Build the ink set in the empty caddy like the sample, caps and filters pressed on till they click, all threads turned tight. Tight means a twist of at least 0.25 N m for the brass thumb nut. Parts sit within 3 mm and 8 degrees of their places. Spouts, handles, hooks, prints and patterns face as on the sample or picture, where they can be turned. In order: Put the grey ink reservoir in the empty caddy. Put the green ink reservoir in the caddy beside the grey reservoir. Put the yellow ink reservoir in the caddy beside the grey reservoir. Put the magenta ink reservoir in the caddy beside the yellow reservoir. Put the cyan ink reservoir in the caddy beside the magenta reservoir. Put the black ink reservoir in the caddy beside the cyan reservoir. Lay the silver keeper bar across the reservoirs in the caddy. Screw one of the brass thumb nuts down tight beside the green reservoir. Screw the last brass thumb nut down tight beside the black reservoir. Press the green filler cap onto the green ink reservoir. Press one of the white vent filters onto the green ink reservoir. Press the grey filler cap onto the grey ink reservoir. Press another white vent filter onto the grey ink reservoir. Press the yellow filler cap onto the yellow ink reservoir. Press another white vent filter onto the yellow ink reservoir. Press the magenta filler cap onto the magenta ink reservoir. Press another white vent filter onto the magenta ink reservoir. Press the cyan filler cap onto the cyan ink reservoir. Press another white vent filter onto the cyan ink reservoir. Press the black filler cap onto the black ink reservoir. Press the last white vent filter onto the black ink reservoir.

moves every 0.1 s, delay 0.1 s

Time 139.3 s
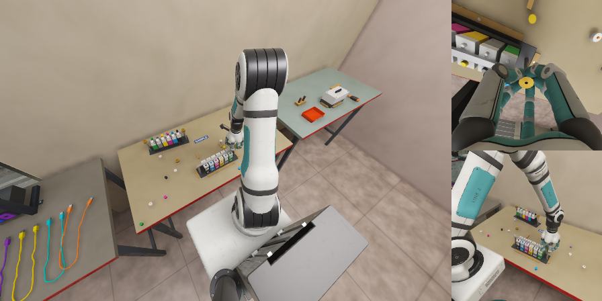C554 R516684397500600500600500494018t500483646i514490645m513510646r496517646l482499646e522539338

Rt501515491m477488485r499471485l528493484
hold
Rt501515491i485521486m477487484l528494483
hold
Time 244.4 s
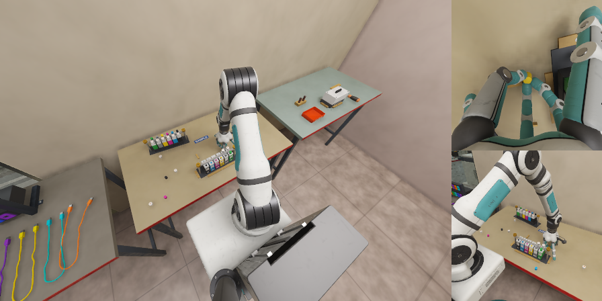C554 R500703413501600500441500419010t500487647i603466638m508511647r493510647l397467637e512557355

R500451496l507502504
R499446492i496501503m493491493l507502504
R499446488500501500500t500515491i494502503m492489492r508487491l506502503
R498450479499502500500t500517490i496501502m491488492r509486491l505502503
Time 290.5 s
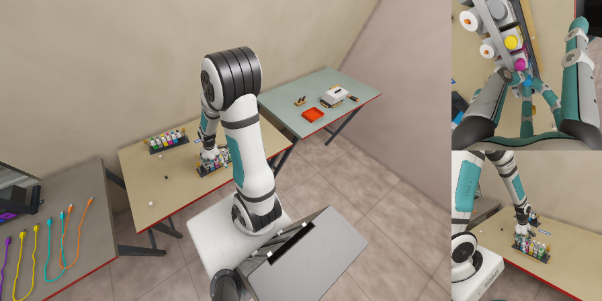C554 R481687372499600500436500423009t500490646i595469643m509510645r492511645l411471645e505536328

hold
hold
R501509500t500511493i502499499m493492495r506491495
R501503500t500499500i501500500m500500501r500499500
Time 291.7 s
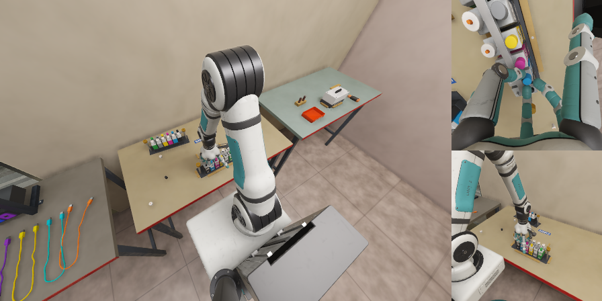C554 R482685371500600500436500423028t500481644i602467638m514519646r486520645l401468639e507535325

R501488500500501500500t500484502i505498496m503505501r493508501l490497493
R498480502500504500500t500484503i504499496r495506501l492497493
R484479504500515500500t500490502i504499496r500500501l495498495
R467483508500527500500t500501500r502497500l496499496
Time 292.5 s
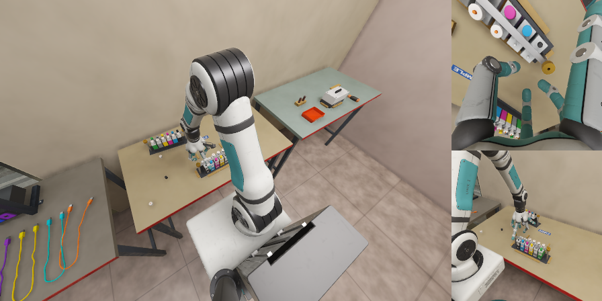C554 R458677377500600500403500476044t500470647i609465632m517524647r482524647l392465634e499537325

R454509512500537500500
R453510512501536501500
R453512512501536501500l496498497
R453513512500535501500
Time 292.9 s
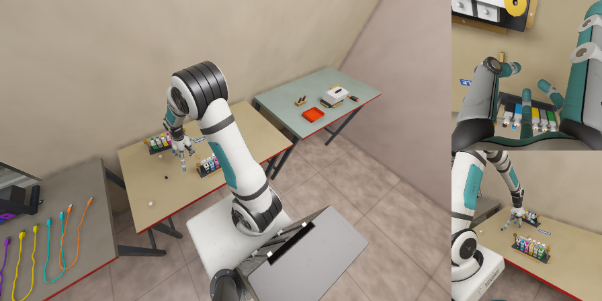C554 R440681381501600500403501523043t500471647i609465633m517524647r482524647l392465634e490544329

R453513512500534501500l496499496
R452514512501534501500l497499497
R451515512501533501500
R452516512500531501500
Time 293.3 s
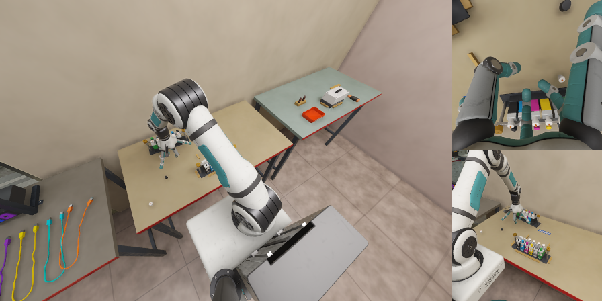C554 R419688386501600500427500568043t500471647i609465633m517524647r482524647l388464630e477556334

R455515512500526501500
R459514511500521501500
R470511508501514501500
R481507505501507501500
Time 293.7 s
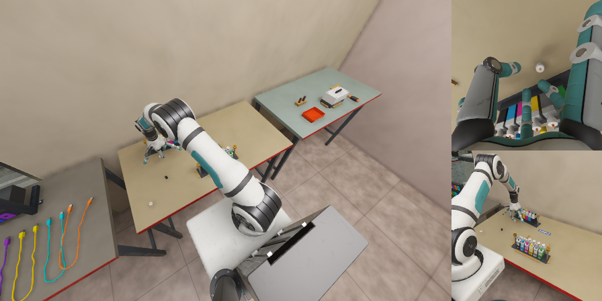C554 R398695391501600500457500590043t500471647i609465633m517524647r482524647l388463629e465576338

R490503503
R496501501
hold
hold
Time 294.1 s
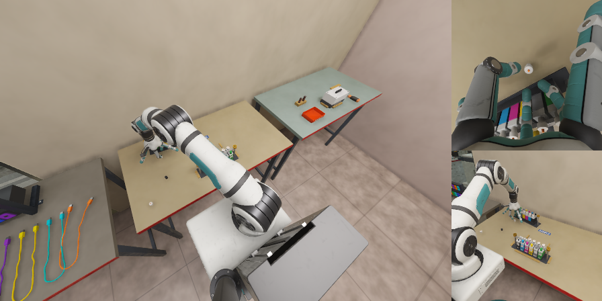C554 R395696392500600500459500591043t500471647i609465633m517524647r482524647l388463629e463579338

hold
hold
hold
R502498501
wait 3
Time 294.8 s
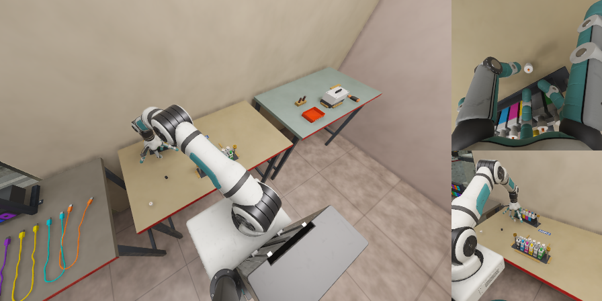C554 R395696392500600500459500591043t500471647i609465633m517524647r482524647l388463629e463579338

R501501499t500504500m498497500r502497500
R501504499t500505500m497496500r503496500
R500508499t500505500m497496500r503496500
R499512499t500505500m497495500r503496500
R499514499t500505500m497495500r503496500
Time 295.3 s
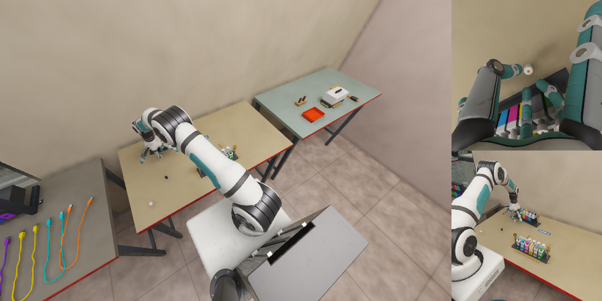C554 R395698392500600501459500591035t500475647i609465633m515521647r485521647l388463629e463581339

R500514499t500505500m497495500r503496500
R501510499t500505500m496495500r503496500
R501505500t500505500m496495500r503496500
Rt500506500m496495500r503496500
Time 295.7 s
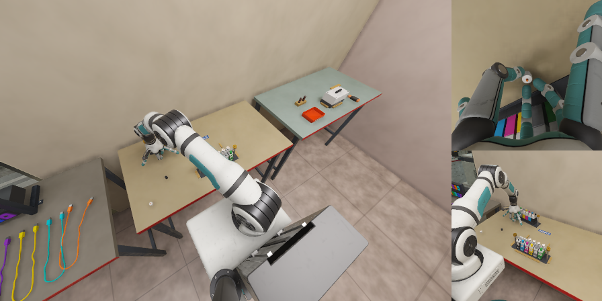C554 R394704392500600500459500591021t500482647i609465633m511515647r488516647l388463629e462585339

R502500499t500506500m496495500r503496500
Rt500500499m499499499r503495499
Rr502497500
Rt500509495i503499497m495492495r504495496l501501501
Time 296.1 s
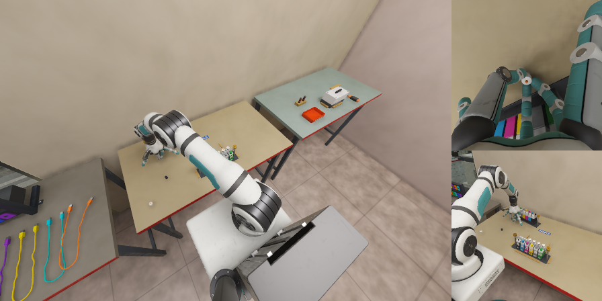C554 R394705392500600501459500591015t500485648i609465633m509513648r490513647l388463629e461585340

Rt500516492i500499500m492489493r506493494l506502505
Ri496501503m492489494r506493494
R501497500i495502504r506492495l506502505
R502494500t500513493i494502505m493488493r507491494l506502505
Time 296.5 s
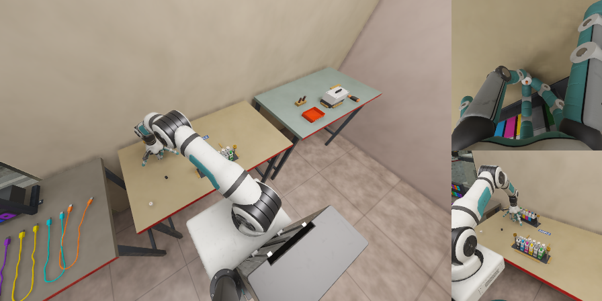C554 R394705392500600500459500591013t500486646i608465634m508512647r491512646l392465633e461585339

R504487499500499500500i494502504l506502505
R508479498500496500500i494502504l506502504
R521472496500488500500l506502504
R537470494499480500500i495502503m493487492l507502504
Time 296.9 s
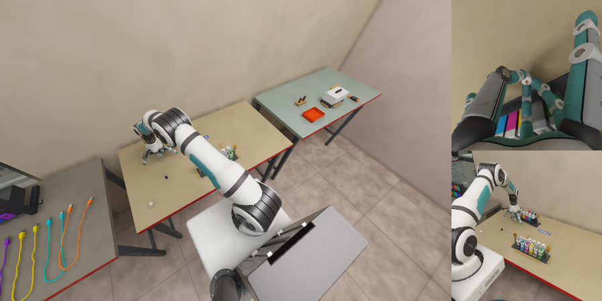C554 R397699391500600501454500589013t500486647i599468640m508512648r491512647l399467639e465576338

R548472492499475500500t500514493i495501503l507502504
R551476491500473500500t500515492m492486491r508489493l507502504
R552479490500472500500t500517490i497501502m491484490r509488492l506502503
R553480490500471499500t500518489m490484489r509488491l505502502
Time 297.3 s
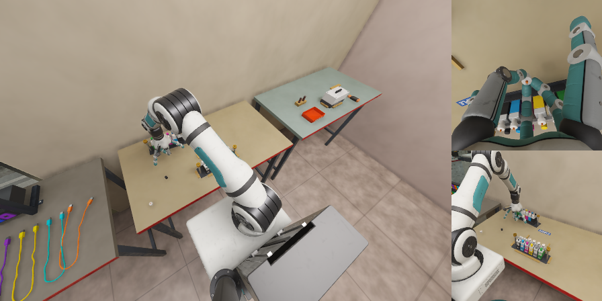C554 R416688388499600500425499566013t500486647i594469643m508512648r491512646l407470643e477557335

R554482490500471499500
R554484490499472499500
R555486490499473499500
R555487490500473500500
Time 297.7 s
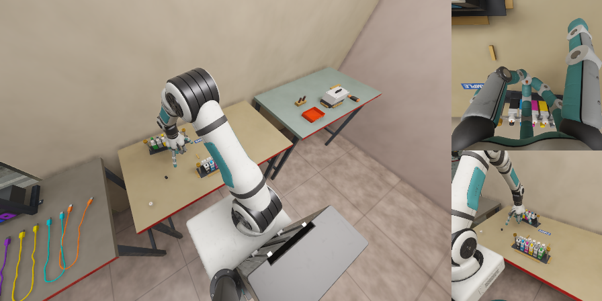C554 R436681385500600500406500533012t500486647i593470644m508512647r491512646l411471645e487547332

R556489489500473500500
R556491490500475499500
R553495491500478499500
R547498491500482499500
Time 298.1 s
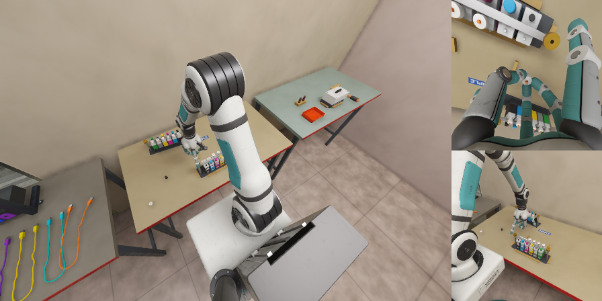C554 R460677381499600500400499495012t500486647i593470644m508512647r491512646l411471645e500537326

R536501493500489499500
R524502496500495499500
R513502498500498500500t500515491m492485491r508490493
R506501498500499500500t500513493m494487493r506492495
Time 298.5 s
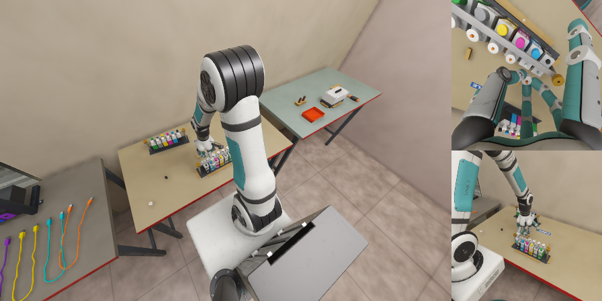C554 R476677378500600500403500476012t500486647i593470644m508512647r491512646l411471645e507534324

R503500498
Ri500500499m493487492
R501499500
hold
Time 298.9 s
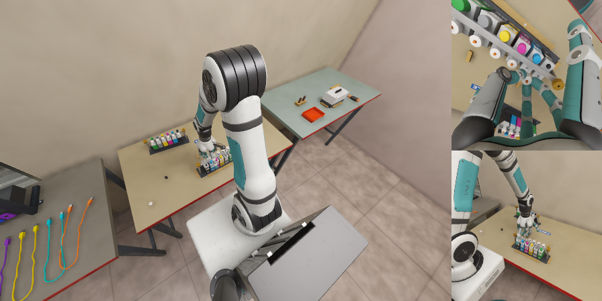C554 R477678378500600500403500476013t500486647i592470644m508512648r491512646l411471645e507534324

Ri497501501
R501500499
R501502499
R501504500
R501506500
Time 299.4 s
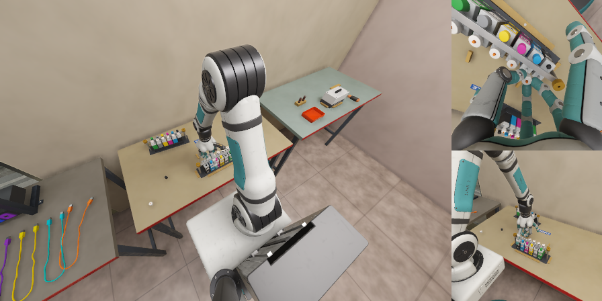C554 R477678378500600500403500476013t500486647i590471644m508512648r491512646l411471645e507534324

R502508500
R502510499
R501509499
R501507499
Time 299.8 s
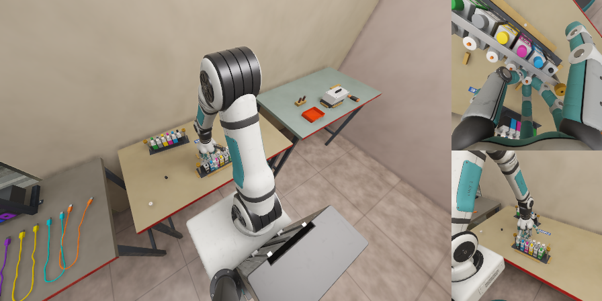C554 R477682378500600500403500476013t500486647i590471645m508512648r491512646l411471645e506536327

R501505499
R501503500
hold
Rt500515491m492486491r507491494
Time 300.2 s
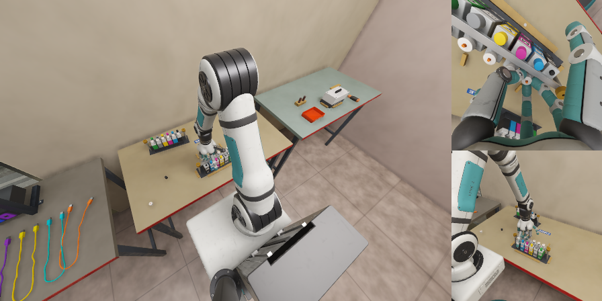C554 R477684378500600500403500476013t500486647i590471645m508512648r491512646l411471645e505537329

Rt500517490m491485490r508489493
Rt500518489m490484489r509488492
Rt501521486m489482487r510486490
R501503500t501523484m487480485r511485488
R501505500t501524484r511484488
R502508499
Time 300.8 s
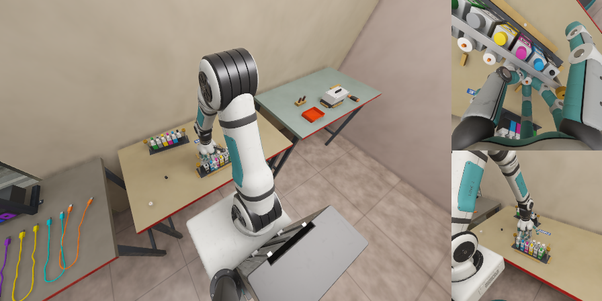C554 R477684378500600500403500476012t500487647i590471645m508512647r492512646l411471645e505537329

R502512499
R501513500m486481485r512484487
R501516500
R501517499
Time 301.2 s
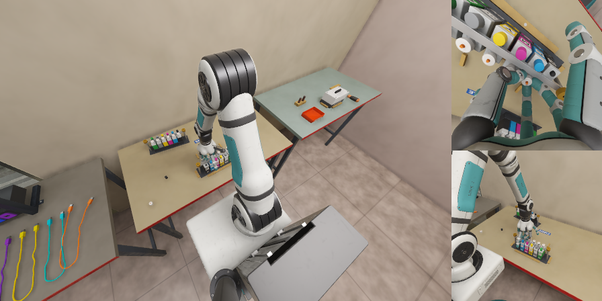C554 R476685379500600501403500476011t500487646i590471645m508512647r492512645l411471645e504538331

R501517499
hold
hold
R502510499t500512493m493490494r506492495
R502504499t500501500m499500500r500500501
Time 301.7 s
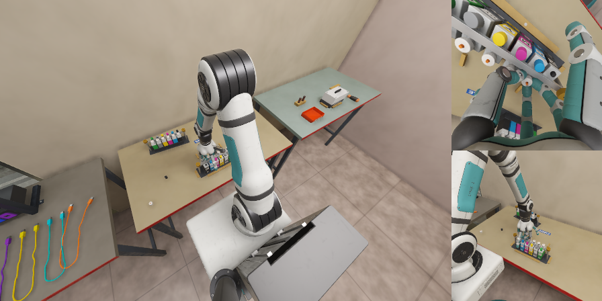C554 R476685379500600501403500476011t500487646i590471645m508512646r492511645l411471645e503538331

R502500499t500499500m501500500r500501500
R502498499
R501498499t500499499m500500499r500500499
Rt500499499i502500499m500501499r499500499l498499499
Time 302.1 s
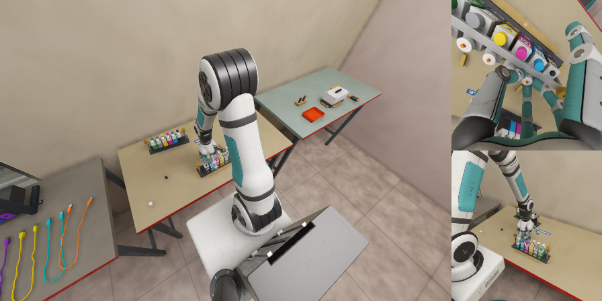C554 R477685378500600500403500476016t500485647i590471645m509513647r491513646l411471645e505537329

Rt500495500i503499499m502504500r497504500l497499499
R502498499t500490500i511496494m505508500r494508501l489496494
R502497499t500485499i513495492m507509500r492510501l487496492
R502495500t500484500i513496492r494507501l487496492
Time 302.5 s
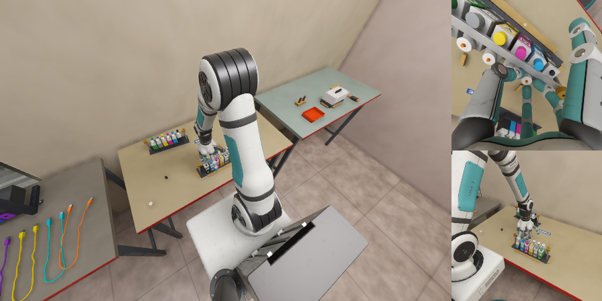C554 R477684378500600500403500476030t500479645i599468640m513519646r486520646l403468640e505537328

R500488500500501500500t500486501i512496491r497503501l489496492
R496481500500503500500t500488503i509497493m501501501l492497494
R479481494500510500500t500494502i506498495l493497494
R462486487500517500500t500504501l495498496
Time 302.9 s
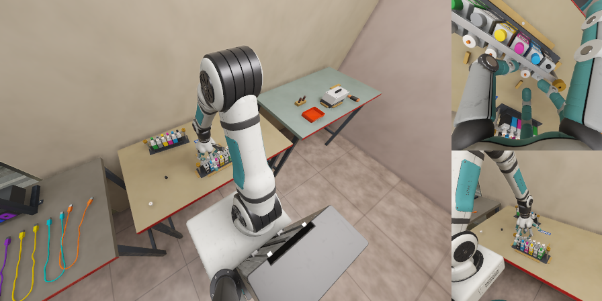C554 R473678377500600500401500483046t500464646i611464631m516523647r483523647l391464632e505534324

R451493482500522500500t500507500l496499497
R448499481500524501500t500507500i501500499
R448505481500524501500
R448508482500524501500
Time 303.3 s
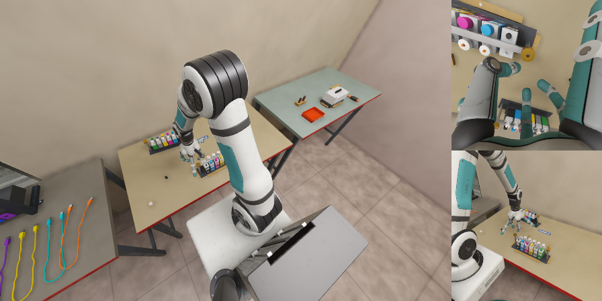C554 R454677370500600500401500513041t500471647i612464630m516523647r483523647l387463629e499535321

R449511482499524501500i502499498
R450513482499524501500
R450516482500524501500
R452519483500523501500i501500499
